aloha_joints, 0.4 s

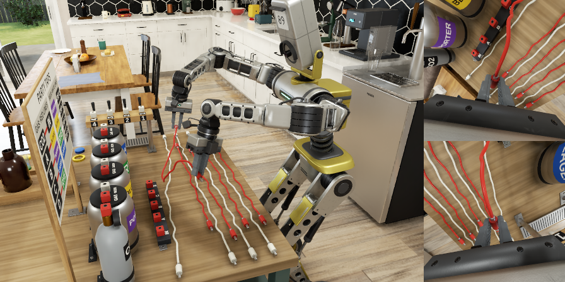R joints 109 37 -109 90 -84 80 -29, 521 -190 937, 16 -5 -99, 97 -17 17, 16. L joints 115 43 -112 100 -92 79 -8, 515 231 956, 30 15 -94, -84 -43 -33, 16. Torso joints 339. Base. Camera 688 1151 1535, -21 -87 -45, -97 24 -2
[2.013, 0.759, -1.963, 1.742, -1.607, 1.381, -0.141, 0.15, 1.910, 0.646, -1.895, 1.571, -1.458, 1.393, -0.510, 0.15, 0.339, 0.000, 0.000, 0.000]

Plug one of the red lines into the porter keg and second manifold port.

[2.062, 0.824, -1.888, 1.705, -1.632, 1.317, 0.009, 0.00, 1.894, 0.580, -1.811, 1.571, -1.425, 1.234, -0.297, 0.00, 0.339, 0.000, 0.000, 0.000]
